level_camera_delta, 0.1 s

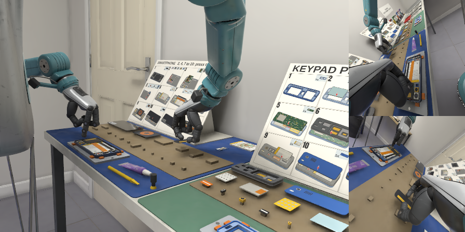R 39 213 733, -1 100 1, -63 -1 78, 9, tips 18 29 107, 18 62 109, 6 44 69. L -257 211 785, 0 100 0, -96 0 27, 0, tips 21 -44 81, 17 -48 124, 6 -44 74. Base. Camera 252, 1 19 98, 100 -4 0

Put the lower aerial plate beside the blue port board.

R448499495500500501497t500502499i500496498m500500501 L499500501500500500500t500500500i500500500m500500500 B500500500
